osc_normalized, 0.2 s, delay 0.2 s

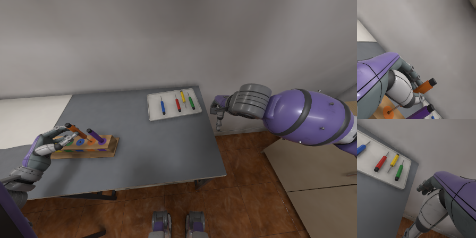R 457 -158 915, 0 0 -100, 100 0 0, 96, tips 15 -12 123, 21 106 124, 4 106 125, -13 107 122. L 358 366 956, 63 -77 -6, -78 -63 -2, 12, tips 15 -33 124, 24 -60 125, 6 -60 125, -10 -43 56. Base. Head 0 54. Camera 153 0 1319, 58 0 -81, 0 -100 0

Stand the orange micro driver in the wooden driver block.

[0.000, 0.000, 0.000, 0.000, 0.000, 0.000, -1.00, 0.000, 0.000, 0.000, 0.000, 0.000, 0.000, 0.000, 0.000, 0.000, 0.000, 0.000, 0.000, 0.000, 0.000, -0.036, 0.000, 0.000, 0.000, 0.99, 0.000, 0.000, 0.000, 0.000, 0.000, 0.000, 0.000, 0.000, 0.000, 0.000, 0.000, 0.000, 0.000, 0.000, 0.000, 0.000, 0.000]
